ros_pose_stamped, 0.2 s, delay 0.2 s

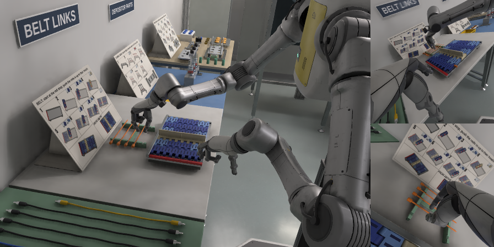R 675 -126 67, -1 1 -100, 100 3 -1, 5, tips 16 35 135, 17 66 135, 7 47 80, -11 44 71. L 333 106 125, 0 -26 -97, -93 36 -10, 104, tips 9 10 133, 26 -110 136, 7 -113 135, -11 -44 71. Base. Camera 330 960 729, 13 -87 -48, -98 -18 6
right_pose: {position: {x: 0.6753, y: -0.1256, z: 0.0668}, orientation: {x: -0.698, y: -0.716, z: 0.000, w: 0.006}}
right_gripper: {position: 0.0052}
right_thumb: {thumb_x: 0.0160, thumb_y: 0.0351, thumb_z: 0.1345}
right_index: {index_x: 0.0166, index_y: 0.0659, index_z: 0.1355}
right_middle: {middle_x: 0.0071, middle_y: 0.0472, middle_z: 0.0801}
right_ring: {ring_x: -0.0109, ring_y: 0.0435, ring_z: 0.0712}
left_pose: {position: {x: 0.3333, y: 0.1065, z: 0.1250}, orientation: {x: 0.557, y: -0.821, z: 0.109, w: 0.072}}
left_gripper: {position: 0.1037}
left_thumb: {thumb_x: 0.0087, thumb_y: 0.0103, thumb_z: 0.1329}
left_index: {index_x: 0.0255, index_y: -0.1105, index_z: 0.1355}
left_middle: {middle_x: 0.0072, middle_y: -0.1127, middle_z: 0.1353}
left_ring: {ring_x: -0.0109, ring_y: -0.0436, ring_z: 0.0711}
base: {forward: 0.0000, left: 0.0000, turn_left: 0.000}

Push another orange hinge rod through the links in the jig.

right_pose: {position: {x: 0.6909, y: -0.1346, z: 0.0581}, orientation: {x: -0.708, y: -0.706, z: 0.000, w: 0.001}}
right_gripper: {position: 0.0050}
right_thumb: {thumb_x: 0.0159, thumb_y: 0.0350, thumb_z: 0.1346}
right_index: {index_x: 0.0165, index_y: 0.0659, index_z: 0.1354}
right_middle: {middle_x: 0.0071, middle_y: 0.0468, middle_z: 0.0798}
right_ring: {ring_x: -0.0109, ring_y: 0.0433, ring_z: 0.0713}
left_pose: {position: {x: 0.3332, y: 0.1062, z: 0.1251}, orientation: {x: 0.556, y: -0.821, z: 0.109, w: 0.072}}
left_thumb: {thumb_x: 0.0091, thumb_y: 0.0106, thumb_z: 0.1333}
left_index: {index_x: 0.0257, index_y: -0.1126, index_z: 0.1353}
left_middle: {middle_x: 0.0072, middle_y: -0.1129, middle_z: 0.1353}
left_ring: {ring_x: -0.0108, ring_y: -0.0435, ring_z: 0.0710}
base: {forward: -0.0001, left: 0.0002, turn_left: 0.001}
